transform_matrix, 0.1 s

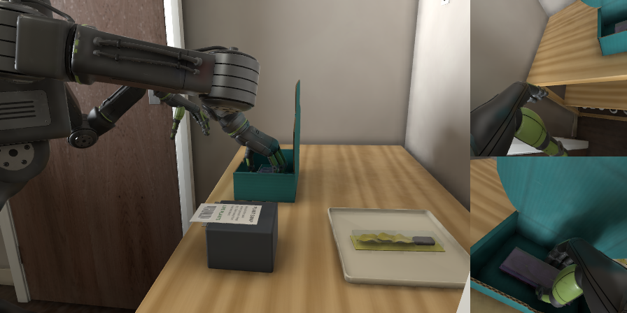R 549 -53 39, 13 15 -98, 79 -61 1, 42, tips 15 17 124, 21 74 125, 4 74 125, -12 74 122, -27 72 109. L 454 271 94, 0 0 -100, -100 0 0, 96, tips 15 12 123, 21 -106 124, 4 -106 125, -13 -107 122, -28 -104 102. Base. Camera 91 -846 347, 41 87 -28, 90 -43 -3
right matrix: 0.595 0.793 0.132 0.549 0.778 -0.610 0.154 -0.053 0.203 0.011 -0.979 0.039; gripper: 0.042; thumb: 0.015 0.017 0.124; index: 0.021 0.074 0.125; middle: 0.004 0.074 0.125; ring: -0.012 0.074 0.122; little: -0.027 0.072 0.109
left matrix: 0.000 -1.000 -0.002 0.454 -1.000 0.000 -0.001 0.271 0.001 0.002 -1.000 0.094; gripper: 0.096; thumb: 0.015 0.012 0.123; index: 0.021 -0.106 0.124; middle: 0.004 -0.106 0.125; ring: -0.013 -0.107 0.122; little: -0.028 -0.104 0.102
base: 0.000 0.000 0.000

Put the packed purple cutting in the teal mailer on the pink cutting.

right matrix: 0.595 0.793 0.132 0.549 0.778 -0.609 0.154 -0.054 0.203 0.011 -0.979 0.039; gripper: 0.028; thumb: 0.015 0.019 0.124; index: 0.021 0.072 0.125; middle: 0.004 0.073 0.125; ring: -0.012 0.073 0.121
left matrix: 0.000 -1.000 -0.001 0.453 -1.000 0.000 -0.001 0.270 0.001 0.001 -1.000 0.094
